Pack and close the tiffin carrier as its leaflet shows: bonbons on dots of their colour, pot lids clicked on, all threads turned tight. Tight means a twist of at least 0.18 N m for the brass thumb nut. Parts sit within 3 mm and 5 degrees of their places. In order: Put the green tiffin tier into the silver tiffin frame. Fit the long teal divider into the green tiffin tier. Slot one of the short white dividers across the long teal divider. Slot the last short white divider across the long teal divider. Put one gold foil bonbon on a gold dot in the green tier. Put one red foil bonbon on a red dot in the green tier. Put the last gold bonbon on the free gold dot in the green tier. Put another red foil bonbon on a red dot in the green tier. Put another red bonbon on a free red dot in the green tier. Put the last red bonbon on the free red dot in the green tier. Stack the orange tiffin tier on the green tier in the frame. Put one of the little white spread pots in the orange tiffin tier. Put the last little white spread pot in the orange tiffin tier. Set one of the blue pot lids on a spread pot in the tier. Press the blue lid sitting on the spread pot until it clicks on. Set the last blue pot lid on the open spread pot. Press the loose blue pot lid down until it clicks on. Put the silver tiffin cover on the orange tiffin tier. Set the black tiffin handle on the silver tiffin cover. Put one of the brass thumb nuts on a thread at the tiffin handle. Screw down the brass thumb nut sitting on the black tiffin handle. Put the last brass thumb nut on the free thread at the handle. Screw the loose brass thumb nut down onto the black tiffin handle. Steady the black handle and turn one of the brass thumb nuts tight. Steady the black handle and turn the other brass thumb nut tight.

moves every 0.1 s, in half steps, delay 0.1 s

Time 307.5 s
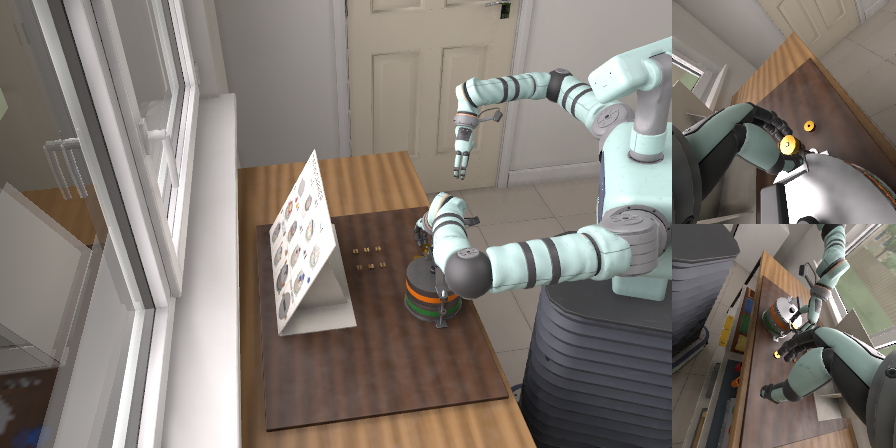C538 R573737611499600500461500408047t513509605i520569606m505569605e647701659 L543759556501600499548499412029t513481605i520440605m505439605e549698463

L500494498500390502500t500497500i500502500m500502500
L502496500498390502500t500495500i500504500m500505500
L502496500498398502500t500495500i500504500
L502496498498454502500t500496500i500504500m500505500
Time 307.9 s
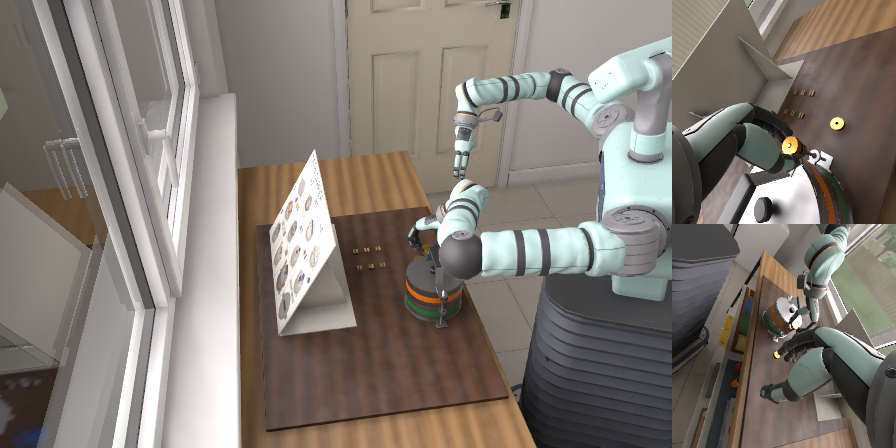C538 R573736611499600500461500408047t513509605i520569606m505569605e647701659 L543759556501600501597499475025t513479605i520442605m505441605e548698479

L502496498498520502500t501497499i499500500m500500499
L500498494498568500500t501494498i500500499m500501499
L500498494500596500500
L500498496500608500500t500493499i500503500m500503500
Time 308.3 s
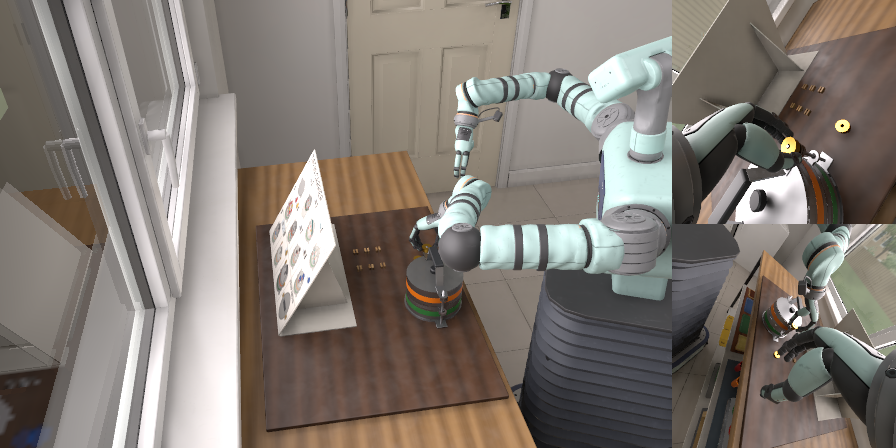C538 R573737611499600500461499408047t513509605i520569606m505569605e647701659 L543758557500600500596500473022t513478604i519444605m505444605e548699478

L500498498500610500500t499494499i500503500
L500498498500608498500t498495499
L500498498500604498500
L498498498502602500500m500503499
